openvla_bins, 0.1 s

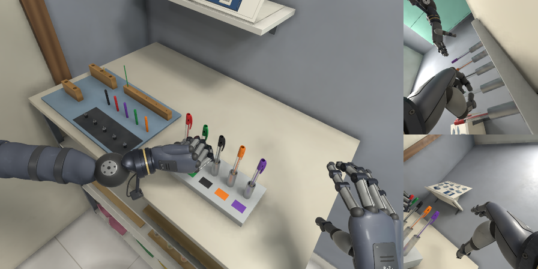R 227 112 433, -10 -37 92, 4 -93 -37, 96, tips 15 -12 123, 21 106 124, 4 106 125, -13 107 122, -28 104 102. L 7 19 596, 57 -54 62, -82 -35 45, 0, tips 16 -36 107, 19 -54 109, 7 -44 64, -10 -42 58, -22 -41 52. Base. Camera 553, 8 -68 -72

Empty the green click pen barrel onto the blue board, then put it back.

128 128 128 128 128 128 255 128 128 128 128 128 128 128 128 128 128 128 128 128 128 128 128 128 128 128 128 128 4 128 129 128 128 127 128 128 128 128 128 128 128 128 128 128 128 128 128
